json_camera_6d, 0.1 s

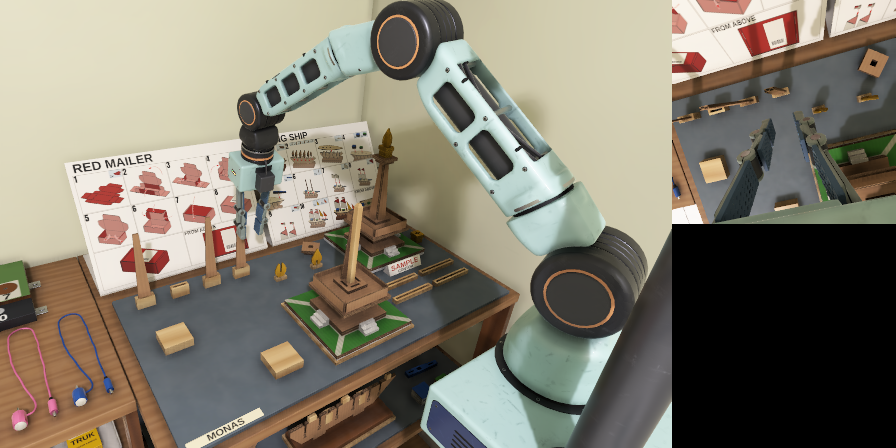R -189 6 1012, -19 77 61, 81 -23 54, 29. Base. Camera 674, 8 -87 -48
{"arm": {"position": [-0.189, 0.006, 1.012], "rotation": [-0.558, -0.594, 0.580, 0.809, -0.232, 0.541], "gripper": 0.029}, "base": [0.000, 0.000, 0.000]}

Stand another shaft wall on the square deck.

{"arm": {"position": [-0.197, 0.002, 1.019], "rotation": [-0.555, -0.603, 0.573, 0.808, -0.230, 0.542], "gripper": 0.029}, "base": [0.000, 0.000, 0.000]}
